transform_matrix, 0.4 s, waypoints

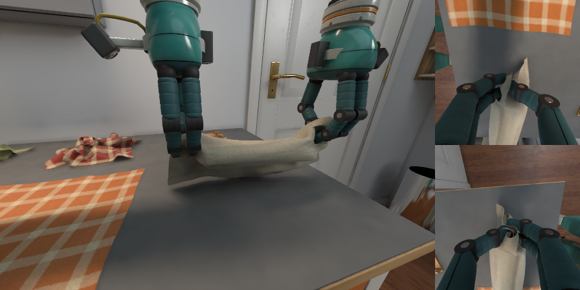R 406 -247 279, 1 0 -100, -100 -5 -1, 0, tips 0 -5 142, 12 7 144, -12 9 145. L 397 -16 279, 1 0 -100, 100 6 1, 0, tips 0 6 143, 12 -7 145, -12 -7 145. Base. Head -12 20. Camera 190 -20 352, 92 -20 -34, -21 -98 0
right matrix: 0.050 -0.999 0.008 0.406 -0.999 -0.050 0.000 -0.247 0.000 -0.008 -1.000 0.279; gripper: 0.000; thumb: 0.000 -0.005 0.142; index: 0.012 0.007 0.144; middle: -0.012 0.009 0.145
left matrix: -0.058 0.998 0.012 0.397 0.998 0.058 -0.002 -0.016 -0.003 0.012 -1.000 0.279; gripper: 0.000; thumb: 0.000 0.006 0.143; index: 0.012 -0.007 0.145; middle: -0.012 -0.007 0.145
base: 0.000 0.000 0.000
head: -0.211 0.351

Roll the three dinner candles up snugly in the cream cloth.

right matrix: 0.052 -0.999 0.001 0.379 -0.999 -0.052 0.002 -0.249 -0.002 -0.001 -1.000 0.287; thumb: 0.000 0.011 0.133; index: 0.012 -0.006 0.138; middle: -0.012 -0.007 0.138
left matrix: -0.056 0.998 0.010 0.370 0.998 0.056 -0.002 -0.018 -0.002 0.010 -1.000 0.287; thumb: 0.000 -0.012 0.133; index: 0.012 0.010 0.137; middle: -0.012 0.008 0.137
head: -0.209 0.351
